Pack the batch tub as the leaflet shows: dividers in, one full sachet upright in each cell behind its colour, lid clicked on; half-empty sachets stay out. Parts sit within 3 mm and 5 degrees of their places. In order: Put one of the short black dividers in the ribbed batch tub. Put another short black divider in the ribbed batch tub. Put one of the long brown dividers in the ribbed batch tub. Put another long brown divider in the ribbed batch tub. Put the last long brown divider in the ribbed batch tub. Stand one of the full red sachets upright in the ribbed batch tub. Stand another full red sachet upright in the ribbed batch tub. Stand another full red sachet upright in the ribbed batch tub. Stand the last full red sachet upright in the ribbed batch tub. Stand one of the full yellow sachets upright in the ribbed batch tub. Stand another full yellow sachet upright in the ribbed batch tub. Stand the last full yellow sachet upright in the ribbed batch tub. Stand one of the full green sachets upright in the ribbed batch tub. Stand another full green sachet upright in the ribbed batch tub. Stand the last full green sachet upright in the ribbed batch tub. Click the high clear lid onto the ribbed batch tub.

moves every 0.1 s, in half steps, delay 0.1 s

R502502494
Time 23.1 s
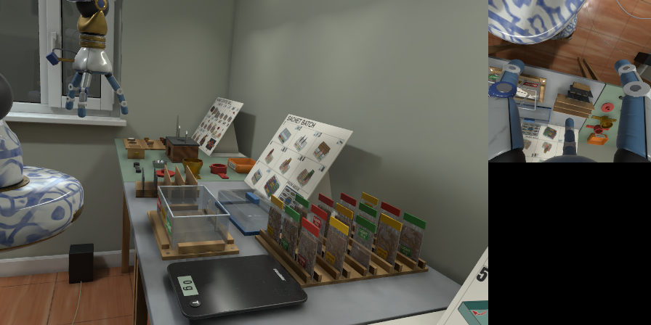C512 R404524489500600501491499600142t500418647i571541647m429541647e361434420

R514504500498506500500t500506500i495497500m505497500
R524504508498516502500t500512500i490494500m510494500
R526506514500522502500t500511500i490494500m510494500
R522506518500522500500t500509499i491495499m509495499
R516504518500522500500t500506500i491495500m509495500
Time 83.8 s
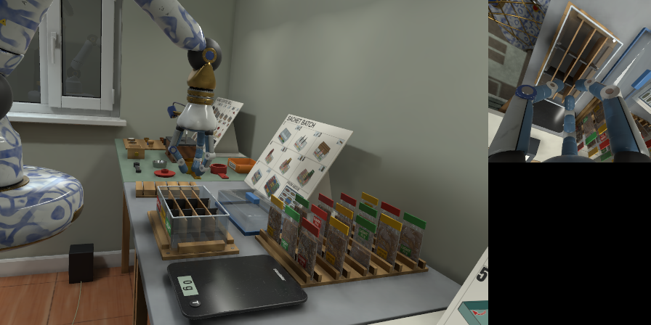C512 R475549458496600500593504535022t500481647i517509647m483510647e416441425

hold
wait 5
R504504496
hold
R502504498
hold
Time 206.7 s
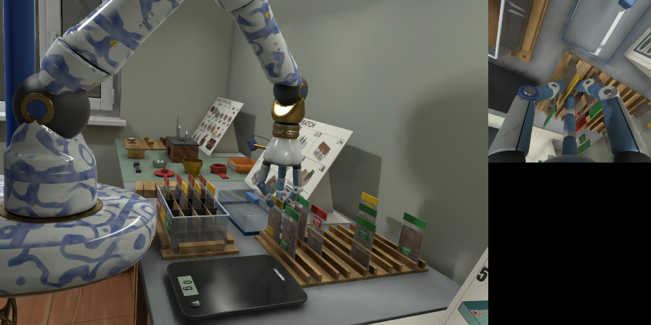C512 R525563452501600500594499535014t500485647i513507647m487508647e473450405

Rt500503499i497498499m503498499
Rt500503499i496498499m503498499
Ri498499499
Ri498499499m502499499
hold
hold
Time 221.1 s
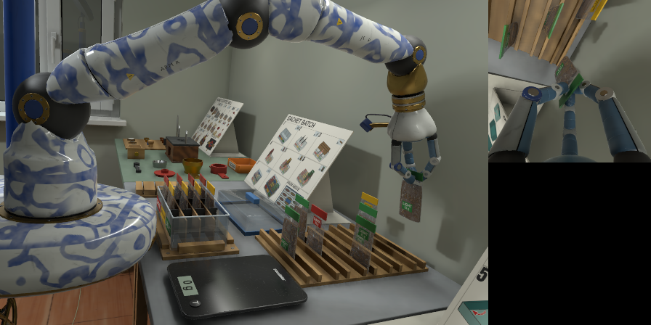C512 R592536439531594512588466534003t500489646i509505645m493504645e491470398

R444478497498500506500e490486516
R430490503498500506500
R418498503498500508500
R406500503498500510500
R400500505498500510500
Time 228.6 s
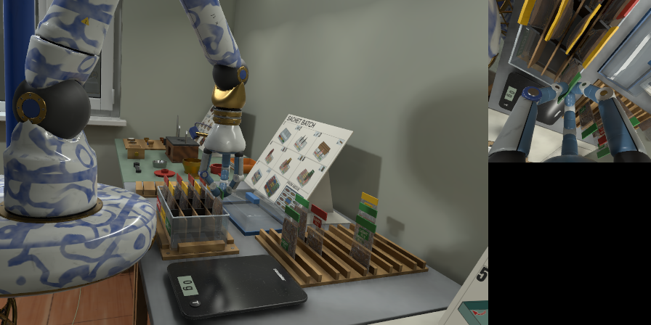C512 R492560446500600500590500543003t500489646i508505645m493504645e451437400

hold
R498500496t500499500i501500500m499501500
Rt500497501i504502501m495503501
Rt500495501i505503501m493504501
Ri505503501
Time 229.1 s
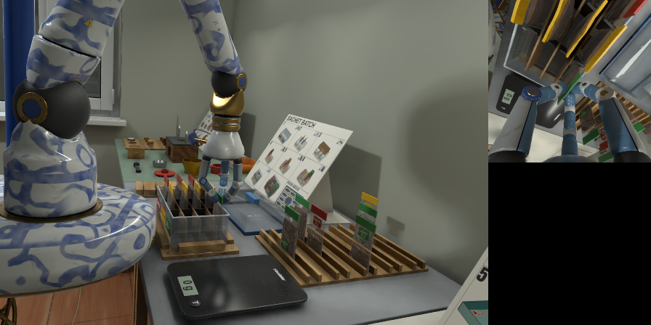C512 R492562445501600500590499543008t500487646i510506646m491506646e451438400

Rm496502501
R498494496t500497500i503502501m497502501
R496482496t500497500i503502500m497502500
R496468496500502500500i502501500
R496462496500508500500
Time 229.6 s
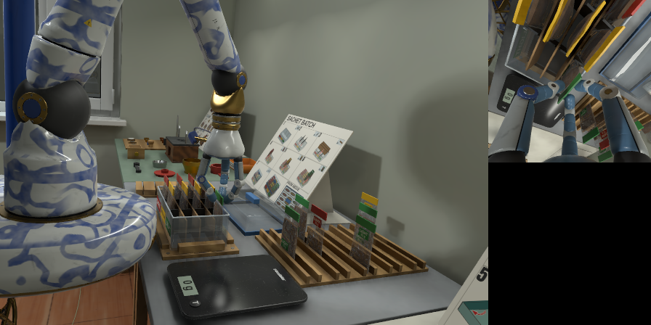C512 R492559445501600500591499542020t500482647i516509646m485509646e448436400

R496464498502512502500
R494478496502510502500
hold
hold
hold
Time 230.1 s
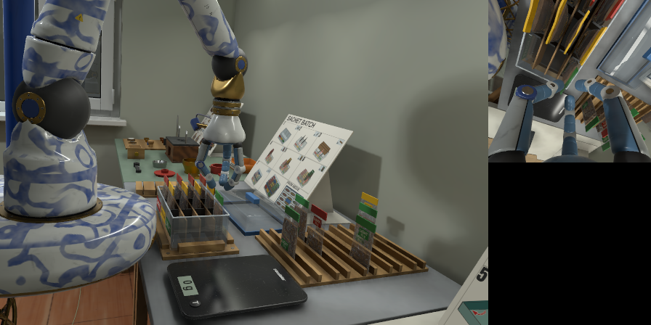C512 R492553446500600500593499536021t500481647i516509646m484510646e443435400

R506480496
R522464496
R552476499
R582496501
R596506503502500498500
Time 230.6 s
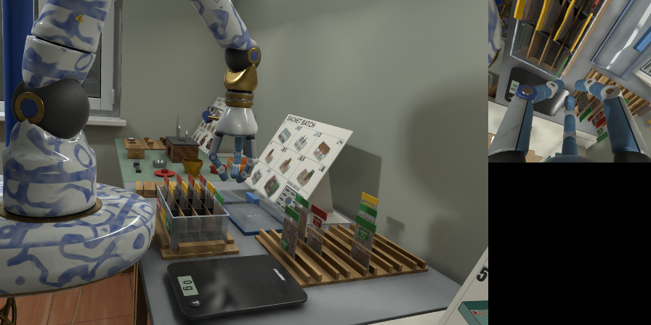C512 R504549447500600500593500536021t500481647i516509646m484510646e450437399

R598508503e612554507
R598508505
R602510503
R600510503500500496500
R600510505
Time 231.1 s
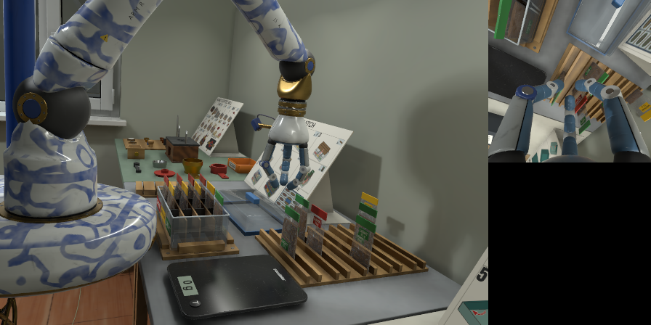C512 R532551448501600501593499536021t500481647i516509646m484510646e472449399

R600510505502500496500
R600512505
R600510503502500496500
R598510505
R594510505
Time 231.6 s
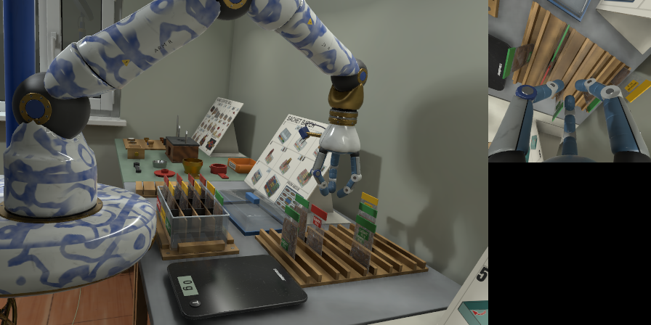C512 R560554451501600501594498535021t500481647i516509646m484510646e489467404

R588510503
R568510501502500496500
R542510499
R514506496500500496500
hold
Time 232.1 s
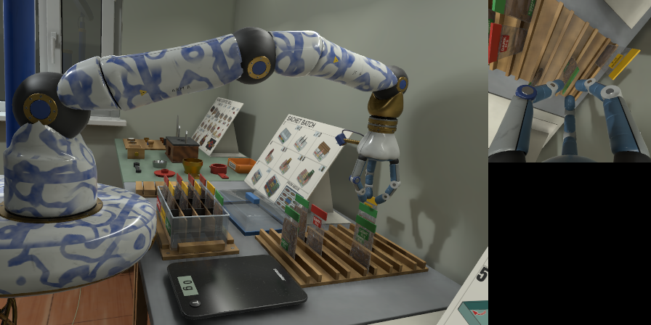C512 R578556452502600502594498535021t500481647i516509646m484510646e499488414

hold
hold
hold
hold
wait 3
R488516496502498498500
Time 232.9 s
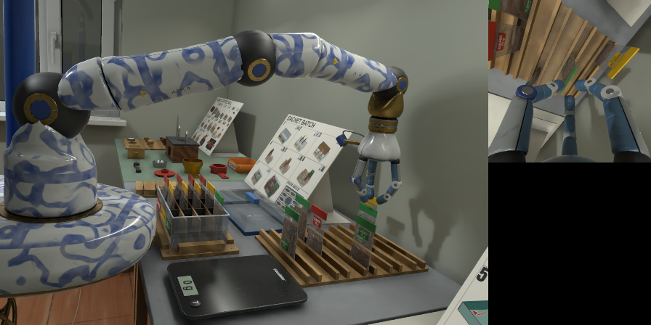C512 R578556452503600501594497535021t500481647i516509646m484510646e499488413

R488532498502498496500
R488538496
R490534494
R490522494
hold
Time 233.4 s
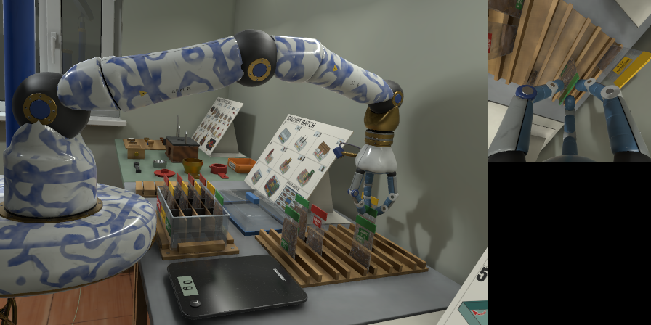C512 R578564452504600502593495536021t500481647i516509646m484510646e499488412

hold
Rt500503500i498499500m501499500
Rt500505500i496498500m503498500
Rt500505500
Rt500505500i496498500m503498500
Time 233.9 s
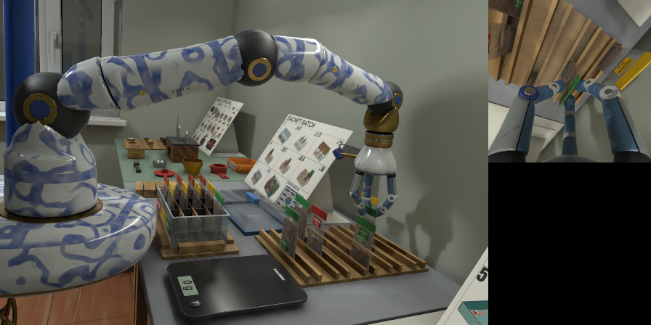C512 R578564452504600502593495536015t500485647i513508646m486509646e499488412

Ri497498500m504498500
Rm504498500
Rt500502499i497498499m502498499
Rt500503499m502499499
Rm501499499
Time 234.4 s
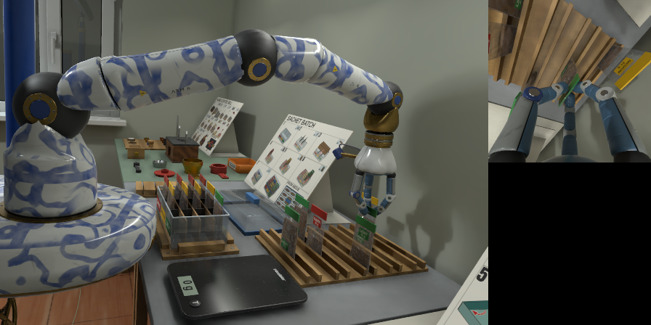C512 R578564452504600502593495536006t500489646i510506646m490506646e499488412

Ri498499499
hold
hold
hold
R490496494
R488486494
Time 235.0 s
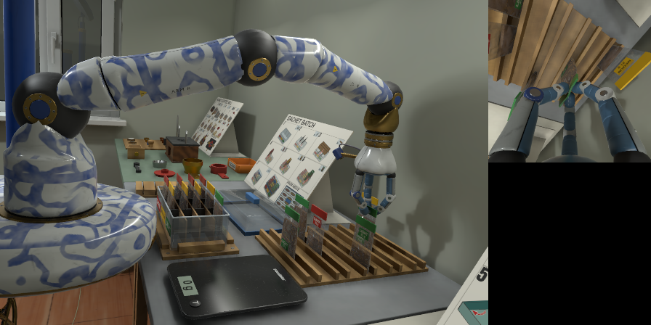C512 R578563452504600502593495536005t500490646i509505646m490506645e499487412

R486472492
R482456492
R480440490
R476426490
R472422490
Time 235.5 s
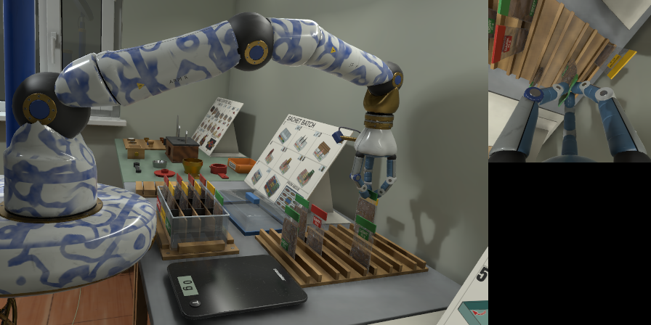C512 R575549451505600502593495536005t500490646i509505646m490506645e496479410

R470422488
R466432488e496498520
R460448487e494494514
R450466487
R440480491
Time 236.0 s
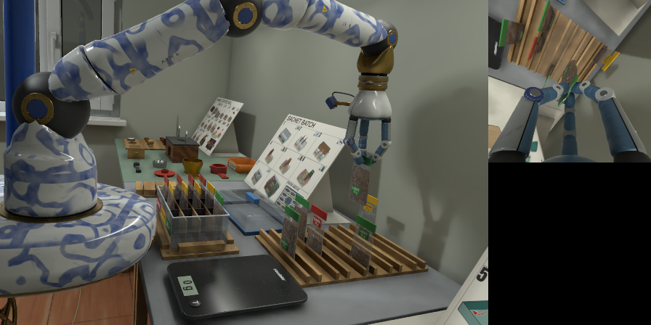C512 R566533450505600502593495535005t500490646i509505646m490506645e488465405

R428490491
R418496491500500502500
R406500489
R396500489500500504500
R392500487
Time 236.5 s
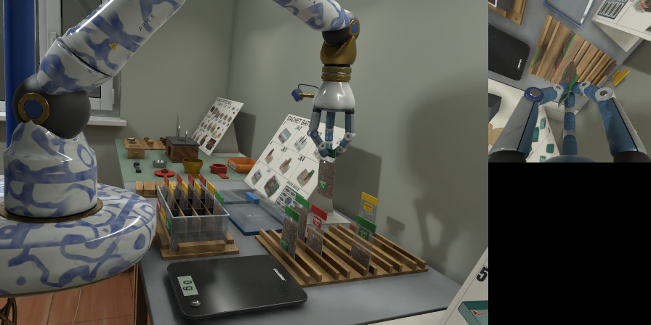C512 R543531448505600502593495535005t500490646i509505646m490506645e470448399

R390500487500500504500
R390500487
R390498487500498504500
R390498487498498504500
R392498487
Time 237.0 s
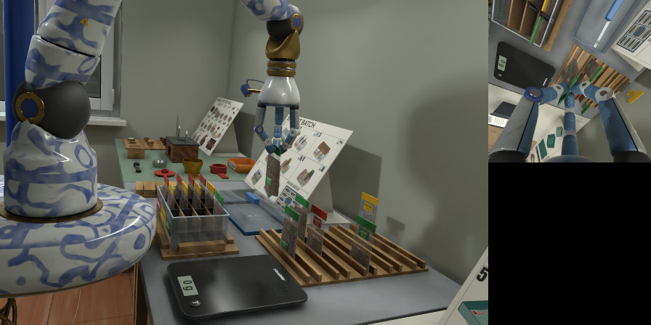C512 R514531445504600500593497536005t500490646i508505646m490506645e445436399

R398498487500500504500
R406498487500500506500
R418498487
R430498487
R446498489
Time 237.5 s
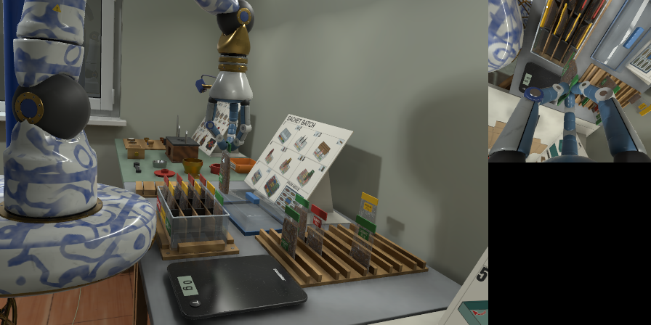C512 R491531443502600500594498535004t500490646i508505645m490506645e422432403

R462500490
R476500492498500504500
R484500492
R490500492
hold
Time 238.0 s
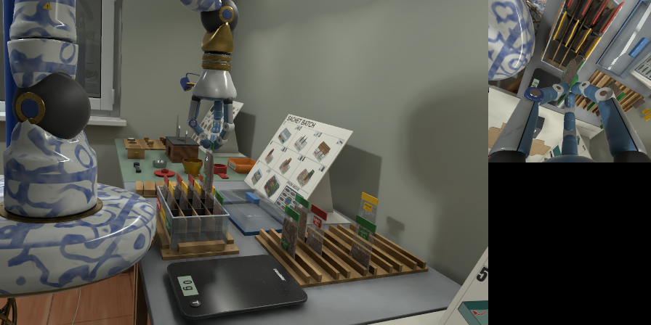C512 R485531443501600499594500535004t500490646i508505645m490506645e417432404

hold
hold
hold
hold
hold
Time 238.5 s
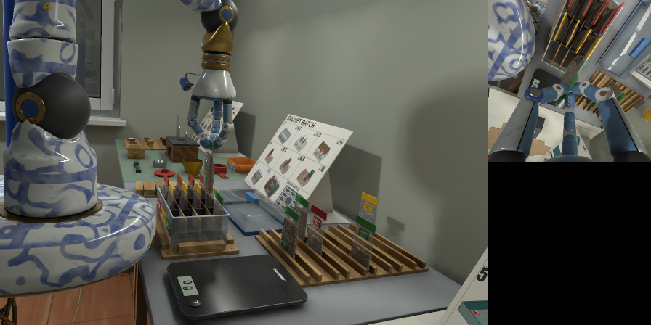C512 R485531443500600499594500535004t500491646i508505645m490506645e417432404

hold
hold
hold
hold
hold
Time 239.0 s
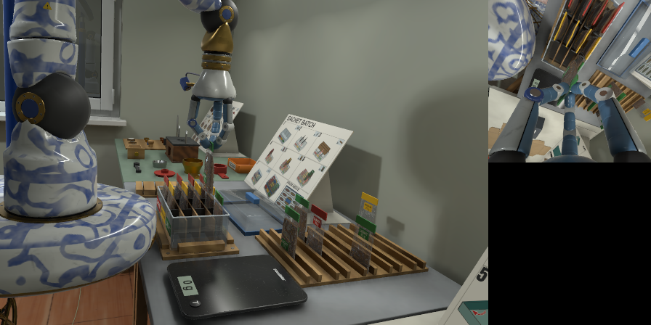C512 R485531443500600499594500535004t500490646i508505645m490506645e417432404

hold
hold
hold
hold
R494510492500498500500
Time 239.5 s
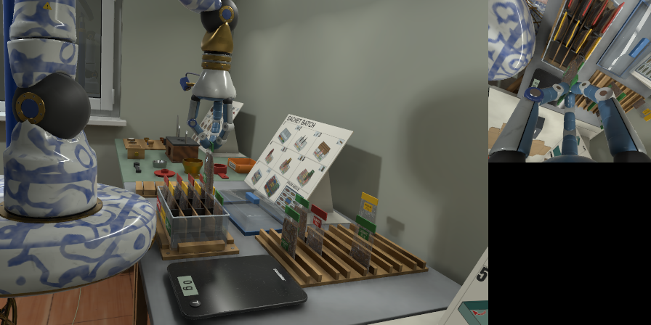C512 R485531443500600499594500535004t500490646i508505645m490506645e417432404

R492520492500496500500
R492528494500494500500
R492534494500494500500
R492540494500494500500
R492542494
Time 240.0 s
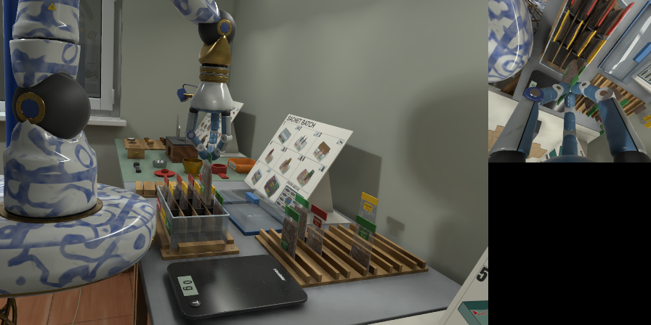C512 R484540443501600499592500540004t500491646i508505645m490506645e422432403

R494538492
R496534492
R496520494
hold
hold
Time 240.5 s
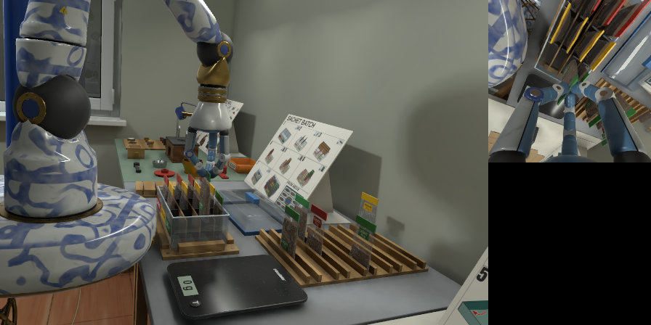C512 R484547444501600499592500540004t500491646i508505645m490506645e429432402

hold
R496514492502498500500
R496530490
R498540490
R498544492e594520495
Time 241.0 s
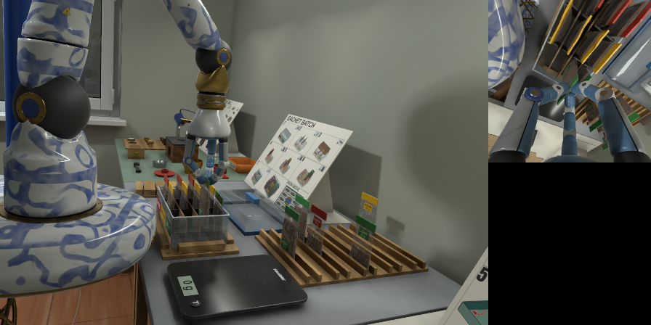C512 R484553443501600500591499541004t500491646i508505645m490506645e435433402

R496540494500498500500
R498530494
R496516494
R496506494
Rt500499500i501500500m499500500
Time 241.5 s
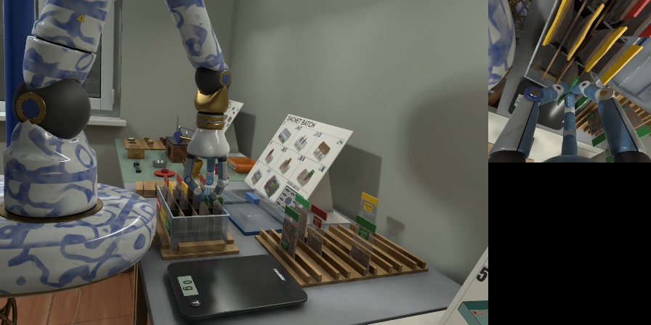C512 R484561443501600500591499541004t500491646i509505646m490506645e444435401

Rt500496501i504502501m497502501
Rt500493501i505503501m496502501
Ri505503501
hold
R498494494t500498499i502501500m498501500
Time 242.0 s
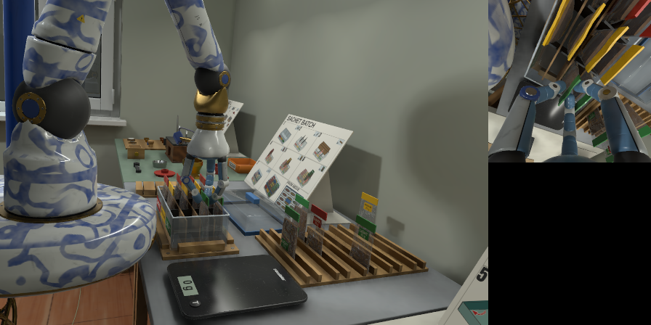C512 R484561443501600500591499541016t500484647i514508647m486508646e444435401

R498482494t500497500i503501500m497502500
R496468496502502500500
R498462496502506502500i502501500
R500466496502510504500
R500480494
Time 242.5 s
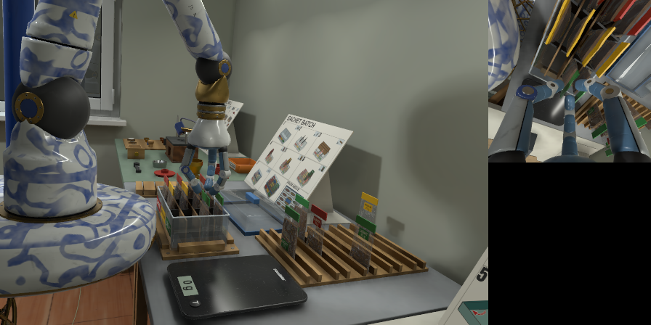C512 R485554443500600500593500537022t500481647i516509646m484509646e437433401

R498492494
R496496494
hold
R496494494
R504480496
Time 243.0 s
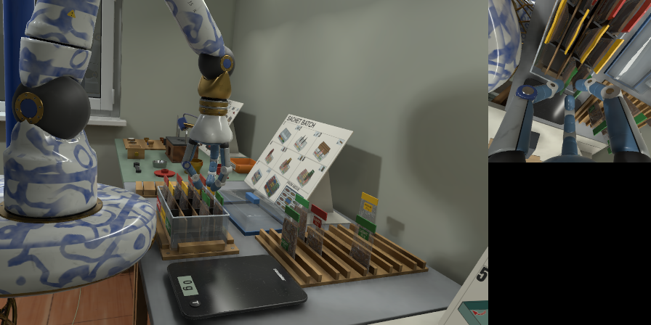C512 R485553443500600500593500536022t500481647i517509646m484510646e436433401

R514468498
R542478507
R570494515502502500500
R586506519
R588510521
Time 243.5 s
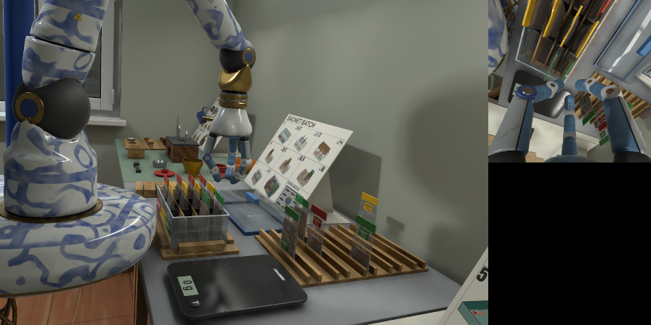C512 R500550447499600501593500536022t500481647i517509646m484510646e448436399

R588512521500500498500
R590512521
R590512521
R590512521e596568531
R586512521e590572535
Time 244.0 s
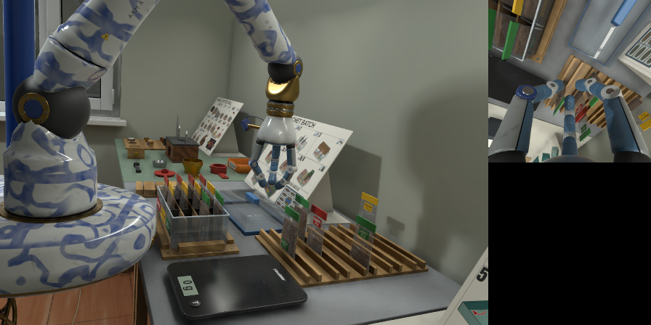C512 R525553454499600500594501535022t500481647i517509646m484510646e470448401

R580510519
R562508515
R542506509
R522504502
hold
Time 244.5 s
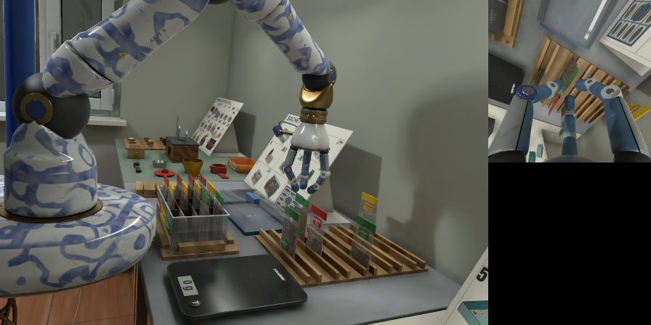C512 R541555458500600500594500535022t500481647i517509646m484510646e481458404

hold
hold
hold
hold
R498518496502502500500
R498534496
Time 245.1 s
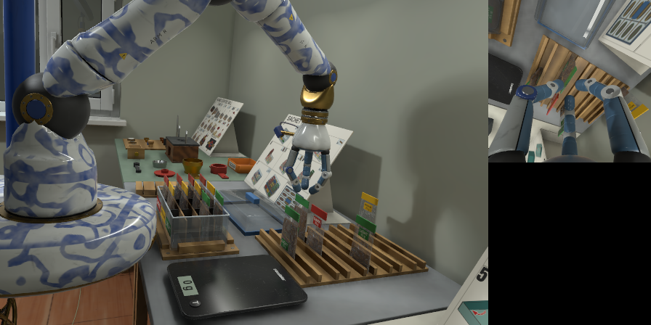C512 R541555458500600500594500535022t500481647i517509646m484510646e481458404

R498540498
R496534498
R496522496
hold
hold
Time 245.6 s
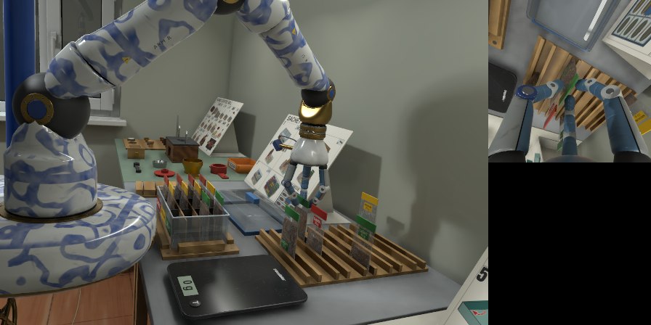C512 R541564458500600501594500535022t500481647i517509646m484510646e484461405

Rt500503500i498499500m502499500
Rt500506500i496498500m504498500
Ri496498500
Rt500505500i496498500m504498500
Rt500501500i499500500m501500500
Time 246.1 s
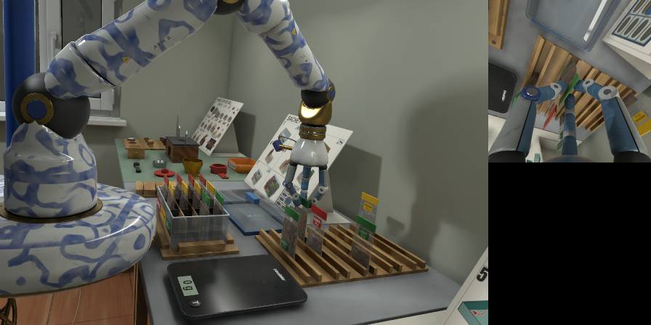C512 R541564458500600501594500535012t500487647i513507647m487508646e484460405

Rt500503499i497498499m503498499
Rt500501500i498499500m502499500
Rt500503499i497498499m502498499
Rm502499499
Rt500503499i498499499m502499499
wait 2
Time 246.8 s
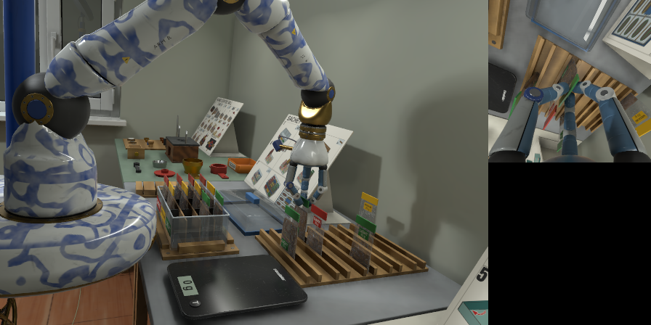C512 R541564458500600501594500535005t500491646i510506646m490506646e484460405

R498492496
R498482496
R496466496
R496448496500500500500
R496430496
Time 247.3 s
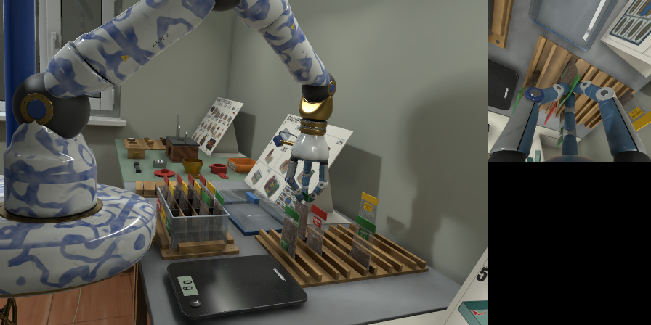C512 R541558458500600501594500535005t500491646i510506646m491506645e481457405

R494418496
R490414496
R484420492e498500516
R472436490
R462456486
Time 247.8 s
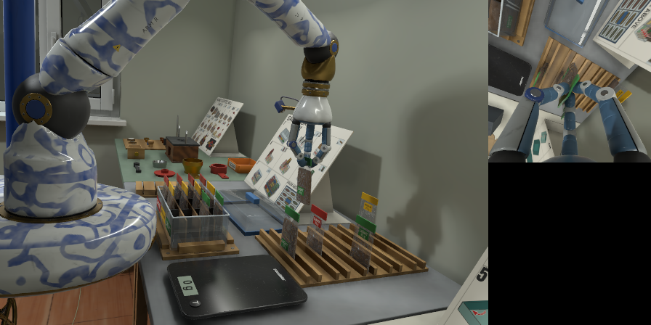C512 R538536457501600501594499534005t500491646i510506646m491506646e472449402

R446474481
R432488477
R418494473500498502500
R408498471
R400498467
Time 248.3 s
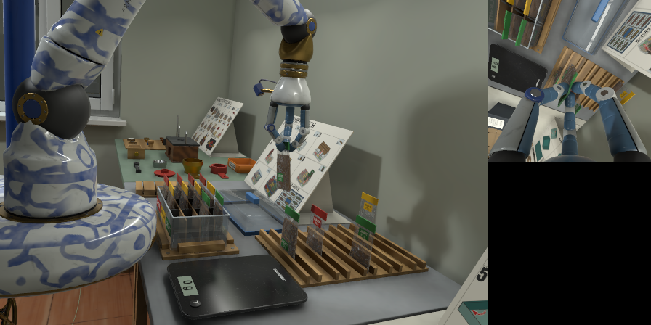C512 R521531453501600500594499535005t500491646i510506646m491506645e454439399

R394498465
R392498465498500502500
R396500465i500499500
R406500467m499500500
R416498469t500499500
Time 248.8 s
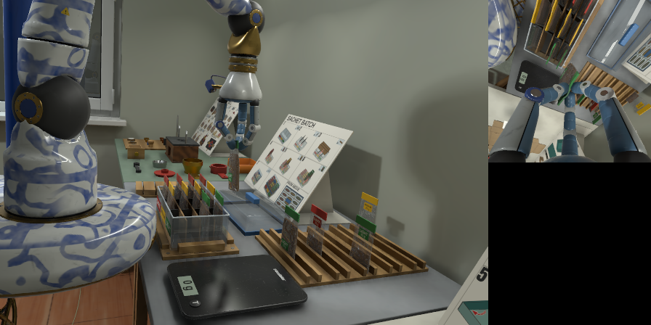C512 R494531445501600500594499535004t500491646i509506646m491506645e423432403

R430500473
R444500477498498502500t500501500
R460500481i499499500m501499500
R472500486
R482500490
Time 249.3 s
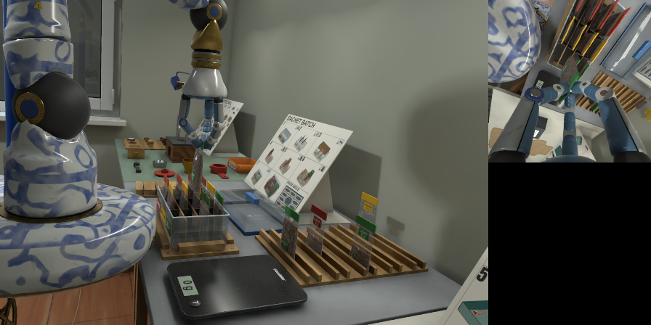C512 R479531441501600500593499535005t500491646i509505646m490506646e407433405

R490500490
R494502490
hold
Ri500500499
hold
